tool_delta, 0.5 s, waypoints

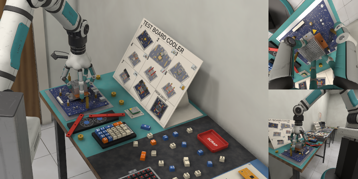R -185 1007 1538, 0 100 0, 87 0 50, 57, tips 0 -40 146, 89 -29 145, 20 28 146, -19 28 146, -90 -29 144. Base. Camera 1085, 2 56 83, 100 -4 0

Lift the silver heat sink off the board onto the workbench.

R518585477500500500486t500517493i500500500m495487495r506486495l500500500 B500500500
